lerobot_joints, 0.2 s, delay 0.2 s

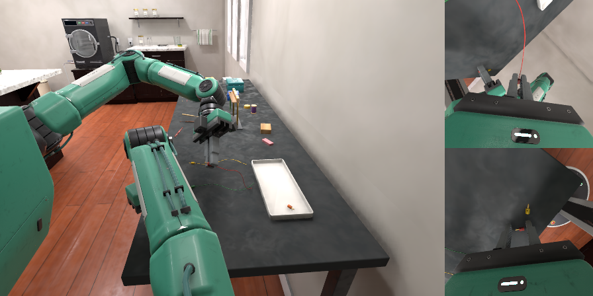R joints 88 4 -84 111 90 -96 163, 383 100 12, -1 0 -100, -82 -57 1, 31. L joints -61 121 63 111 155 -51 57, 515 151 136, -9 -83 -56, 56 -50 66, 7. Torso joints 496. Camera 479 -326 436, 11 87 -48, 99 -13 -1
{"right_j1.pos": 88.0, "right_j2.pos": 4.0, "right_j3.pos": -84.4, "right_j4.pos": 111.4, "right_j5.pos": 90.3, "right_j6.pos": -95.9, "right_j7.pos": 162.7, "right_grip.pos": 28, "left_j1.pos": -61.3, "left_j2.pos": 121.2, "left_j3.pos": 62.9, "left_j4.pos": 111.2, "left_j5.pos": 154.5, "left_j6.pos": -51.5, "left_j7.pos": 57.4, "left_grip.pos": 6, "t1.pos": 496.1}

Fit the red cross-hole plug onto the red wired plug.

{"right_j1.pos": 88.1, "right_j2.pos": 4.0, "right_j3.pos": -84.3, "right_j4.pos": 111.4, "right_j5.pos": 90.6, "right_j6.pos": -96.0, "right_j7.pos": 162.8, "right_grip.pos": 22, "left_j1.pos": -61.3, "left_j2.pos": 121.2, "left_j3.pos": 62.9, "left_j4.pos": 111.2, "left_j5.pos": 154.5, "left_j6.pos": -51.5, "left_j7.pos": 57.4, "left_grip.pos": 0, "t1.pos": 496.1}
